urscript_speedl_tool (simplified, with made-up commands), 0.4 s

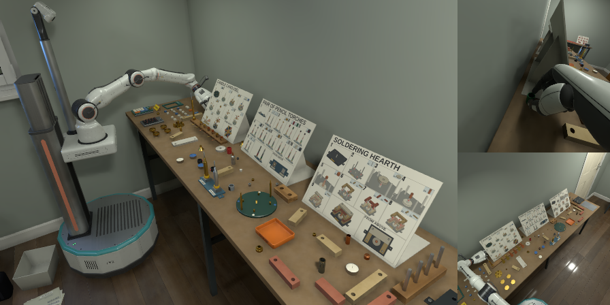R -133 794 2098, 45 89 -1, 38 -20 -90, 0, tips 22 64 175, 23 109 178, 2 60 101, -14 57 92, -30 56 82. Base. Camera 827, -3 48 88, 100 7 0

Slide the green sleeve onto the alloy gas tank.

speedl(in_tool([-0.001, -0.028, -0.057, 0.00, 0.00, -0.01]), a=5)
rq_move(255)
set_thumb([0.000, 0.000, 0.000])
set_index([-0.002, 0.002, 0.001])
set_middle([0.005, -0.001, -0.013])
set_ring([0.000, 0.002, -0.012])
set_little([0.001, 0.002, -0.008])
set_base([0.000, 0.000, 0.000])
